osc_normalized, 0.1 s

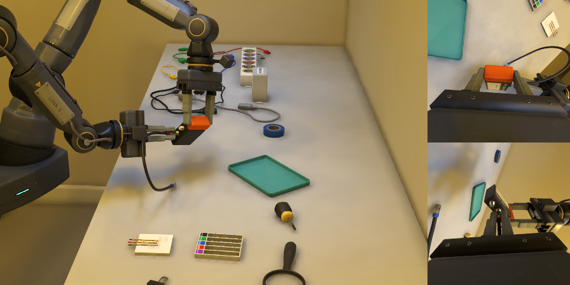R 364 373 137, 35 92 -16, -33 28 90, 10. L 402 436 165, 21 -29 -93, -11 -96 27, 59. Camera 1526 -701 809, -63 67 -40, 73 69 0

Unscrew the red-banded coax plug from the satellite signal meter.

[0.000, 0.000, 0.000, 0.000, 0.000, 0.000, 0.62, 0.000, 0.000, 0.000, 0.000, 0.000, 0.000, 0.10]
